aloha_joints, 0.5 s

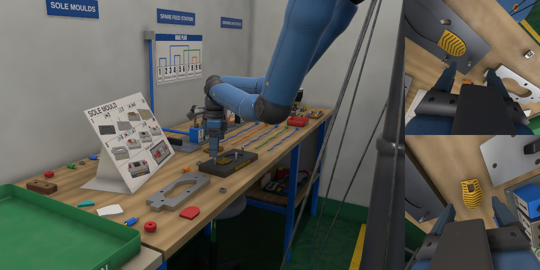R joints 5 27 63 0 -90 -78, 592 -262 77, 0 1 -100, 95 -30 -1, 84. L joints -33 16 82 0 -98 -124, 465 -32 90, 0 0 -100, -40 92 0, 69. Torso joints 831. Base. Camera -97 1018 477, 49 -83 -27, -86 -51 1
[-0.571, 0.283, 1.424, 0.001, -1.703, -2.157, 0.73, 0.093, 0.471, 1.096, 0.007, -1.572, -1.363, 0.89, 0.831, 0.000, 0.000, 0.000]

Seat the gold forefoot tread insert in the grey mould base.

[-0.572, 0.283, 1.425, 0.001, -1.703, -2.157, 0.73, 0.109, 0.484, 0.953, 0.003, -1.432, -1.401, 0.89, 0.831, 0.000, 0.000, 0.000]
